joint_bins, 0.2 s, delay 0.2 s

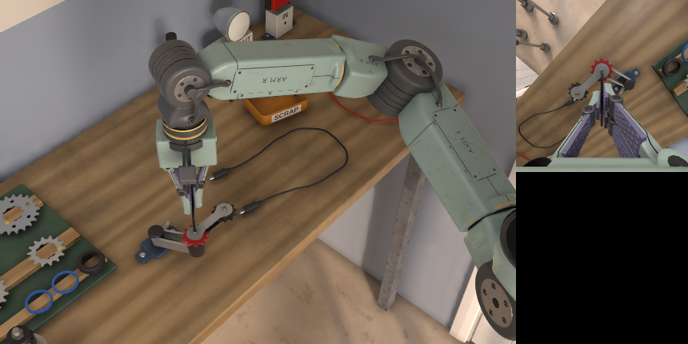R joints 47 108 -74 90 -71 105 -70, 738 9 123, 0 0 -100, 89 46 0, 3. Torso joints 547. Camera 361 633 940, 27 -63 -72, -92 -39 0

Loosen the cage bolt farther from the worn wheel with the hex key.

125 126 129 125 125 130 101 0 128
